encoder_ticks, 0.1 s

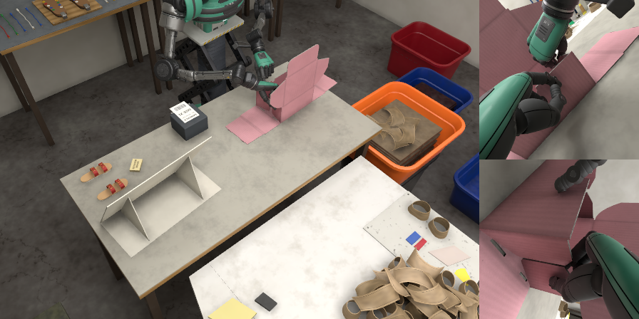R joints 14 31 -25 110 44 -49 -73, 521 -109 63, 71 -6 -70, 7 100 -1, 0, tips 15 40 124, 17 51 126, 6 45 63, -10 43 56, -22 42 51. L joints -3 26 -48 129 -22 -52 38, 360 -22 52, 36 -18 -91, -83 38 -40, 0, tips 33 -78 95, 29 -106 123, 5 -40 64, -10 -38 58, -22 -38 54. Torso joints 286. Base. Camera 1417 -1198 1341, -47 45 -76, 69 72 1
2211,2405,1762,3303,2553,1495,1217,0,15,40,124,17,51,126,6,45,63,-10,43,56,-22,42,51,2018,2342,1502,3518,1800,1453,2480,0,33,-78,95,29,-106,123,5,-40,64,-10,-38,58,-22,-38,54,286,0,0,2048

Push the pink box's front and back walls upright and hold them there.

2179,2405,1758,3304,2519,1567,1189,0,19,68,110,24,20,108,6,44,63,-10,43,56,-21,41,51,2023,2344,1507,3515,1809,1456,2479,0,33,-79,94,29,-113,120,5,-40,64,-10,-38,59,-22,-38,54,286,0,0,2048
